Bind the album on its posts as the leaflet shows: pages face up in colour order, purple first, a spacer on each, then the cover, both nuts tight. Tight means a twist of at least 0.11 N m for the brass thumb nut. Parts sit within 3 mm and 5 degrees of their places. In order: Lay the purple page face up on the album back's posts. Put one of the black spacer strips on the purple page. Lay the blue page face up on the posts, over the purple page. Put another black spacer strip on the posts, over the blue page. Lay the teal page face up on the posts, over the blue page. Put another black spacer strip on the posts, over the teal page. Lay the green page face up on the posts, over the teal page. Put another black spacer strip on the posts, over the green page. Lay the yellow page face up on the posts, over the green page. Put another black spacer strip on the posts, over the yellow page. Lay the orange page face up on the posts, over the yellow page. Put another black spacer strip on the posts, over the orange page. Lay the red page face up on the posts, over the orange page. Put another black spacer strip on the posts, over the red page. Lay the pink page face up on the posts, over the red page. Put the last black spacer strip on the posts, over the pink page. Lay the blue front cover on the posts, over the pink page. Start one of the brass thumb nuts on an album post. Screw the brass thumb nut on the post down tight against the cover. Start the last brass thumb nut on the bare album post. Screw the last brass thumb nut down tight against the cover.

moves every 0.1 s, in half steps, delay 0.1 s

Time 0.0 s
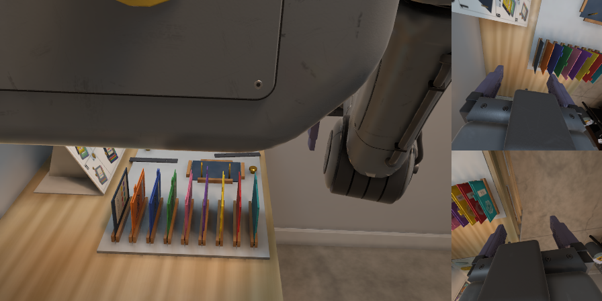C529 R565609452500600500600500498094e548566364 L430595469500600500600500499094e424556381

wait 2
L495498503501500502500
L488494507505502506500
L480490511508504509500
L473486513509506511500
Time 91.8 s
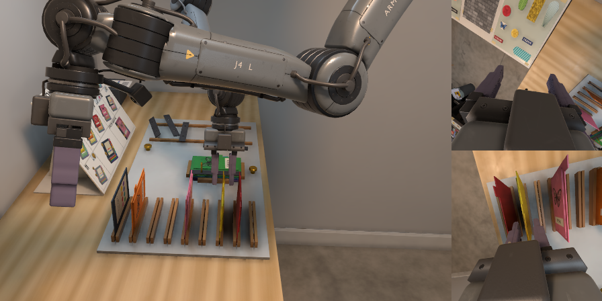C529 R505645467499594466400500502029e480556562 L452585367490593464470531590094e542556404

hold
R500500500
hold
hold
hold
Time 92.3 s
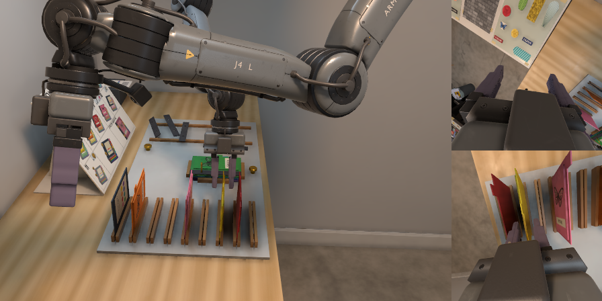C529 R505646467499594466400500502029e480556562 L452585367490593464470531590094e542556404

R500500500500500500471
hold
hold
hold
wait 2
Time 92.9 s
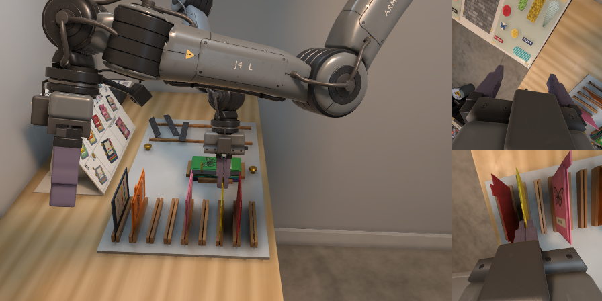C529 R505646467499594466400500502004e480556562 L452585367490593464470531590094e542556404

R501490504
R501472511
R501448523e484480526
R500424542
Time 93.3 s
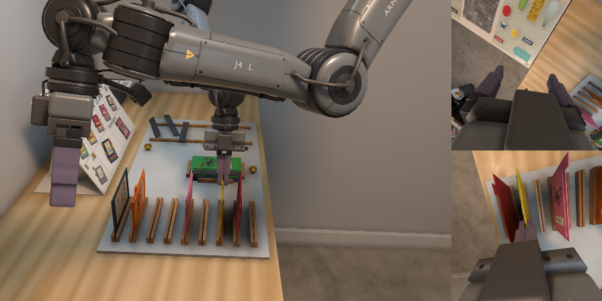C529 R506642469499594466400500502004e478554565 L452585367490593464470531590094e542555404

R498418566
R500426588
R502444603499502498500
R501464613494508492500
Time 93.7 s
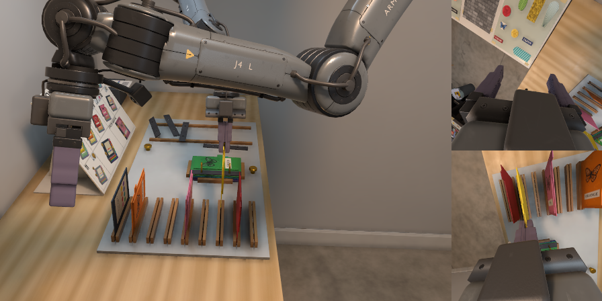C529 R506627482499594466400500502004e476548578 L452585367489593464470531590094e542555404

R505482619486516485500
R507492613476528476500
R506496602468536469500
R502496589464542468500
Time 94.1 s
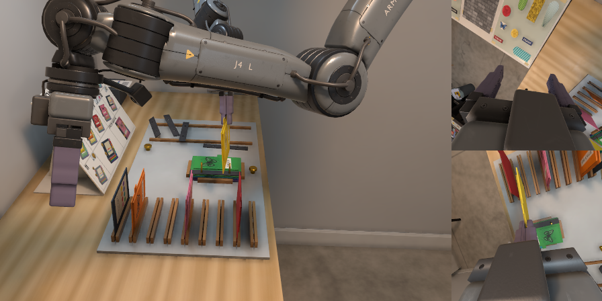C529 R507621509506588453403516517004e486523612 L452585368490593465470531590094e542555404

R502500576462544465500
R503506564461546463500
R503508553461546463500
R501512544461544465500
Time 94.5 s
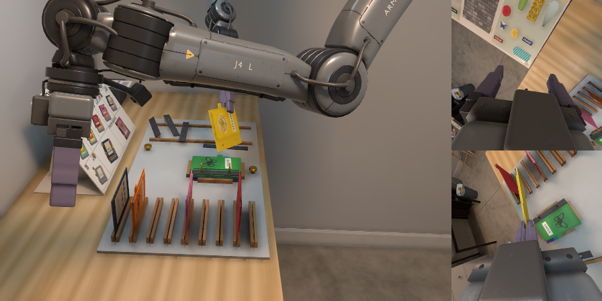C529 R508621523508572431418544536004e491514620 L452585367489593465470531590094e542555404

R500516534461544465500
R502520521463544464500e522558488
R501526511463544464500
R498532501463544464500
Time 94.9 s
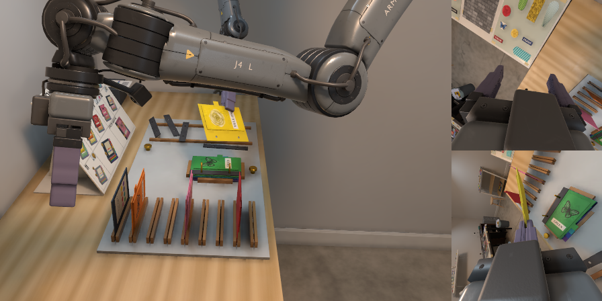C529 R508625532496545411452578542004e498525618 L452585367490593464470531590094e542555404

R498540499463544464500
R497550497462544465500
R497558497468540469500
R496562499476532476500
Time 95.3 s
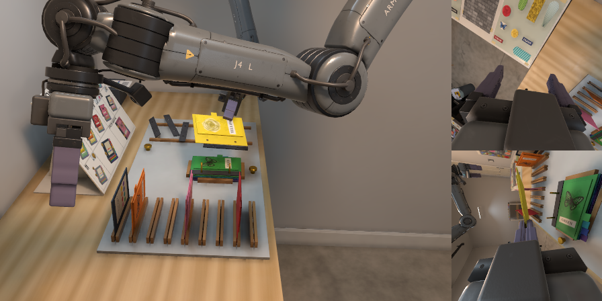C529 R508635532475522406487596526004e516546610 L452585367490593464470531590094e542555404

R496552501486522485500
R498532499494510492500
R498516501
R496506501500502500500
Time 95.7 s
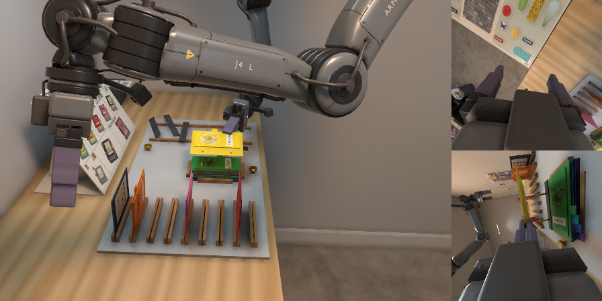C529 R508643532465516408500599517004e527554603 L452585367490593464470531590094e542555404

hold
hold
hold
hold
